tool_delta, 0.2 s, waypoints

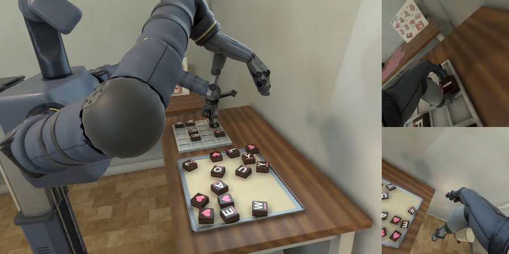R 82 194 606, 0 100 0, 100 0 5, 96, tips 15 -12 123, 21 106 124, 4 106 125, -13 107 122, -28 104 102. L 59 573 1308, 0 100 0, 16 0 -99, 45, tips 15 -16 124, 24 -76 125, 7 -76 125, -10 -41 62, -22 -40 55. Camera 601, -4 41 91, 99 10 0

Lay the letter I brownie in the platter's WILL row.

R499500500 L500500490500500501503t500501500i500497500m500498500r500500502l500500501
